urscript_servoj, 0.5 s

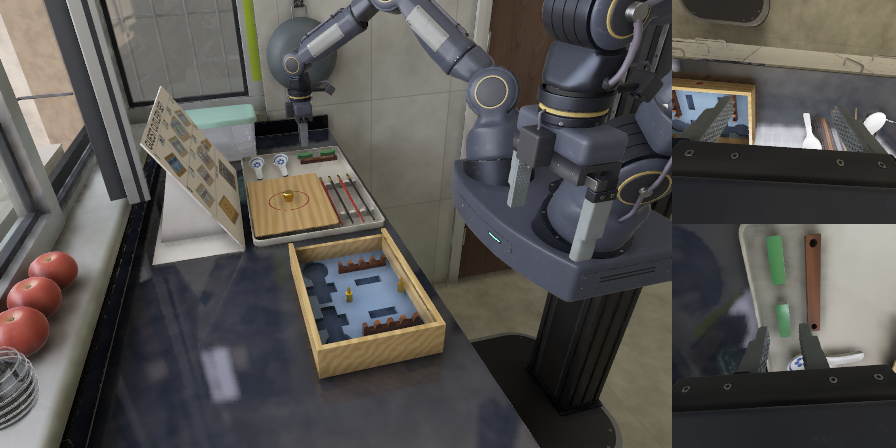R joints 37 39 -4 72 -15 57 -31, 453 -555 63, 0 -1 -100, 2 100 -1, 32. L joints -17 -10 -25 109 -25 79 -3, 310 347 277, 0 0 -100, 0 100 0, 110. Torso joints 525. Base. Camera 639 733 557, -18 -84 -52, -97 23 -4
servoj([0.6412, 0.6872, -0.0739, 1.2485, -0.2687, 0.9914, -0.5493]) # right
rq_move(181) # right
servoj([-0.3044, -0.1752, -0.4376, 1.9021, -0.4309, 1.3707, -0.0477]) # left
rq_move(0) # left
set_torso([0.525])
set_base([0.000, 0.000, 0.0000])

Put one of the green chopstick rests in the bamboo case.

servoj([0.6585, 0.7488, -0.0737, 1.2494, -0.2739, 0.9289, -0.5665]) # right
set_base([0.000, 0.000, 0.0001])
